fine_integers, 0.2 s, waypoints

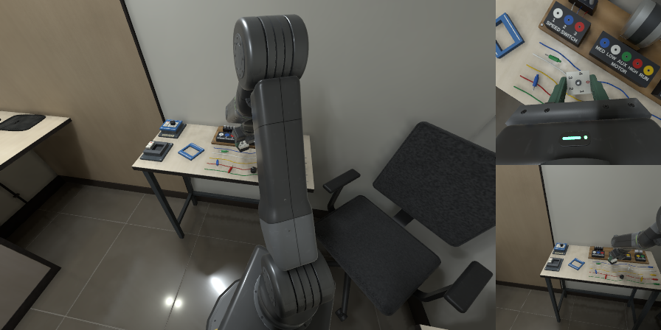R 528 361 86, 28 37 -89, 80 -60 0, 44. Camera -96 36 650, 64 30 -71, 43 -90 0
52770,36056,8628,-25621,-12832,-6230,4384

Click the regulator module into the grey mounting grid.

50916,40842,10479,-24706,-14151,-5980,3397
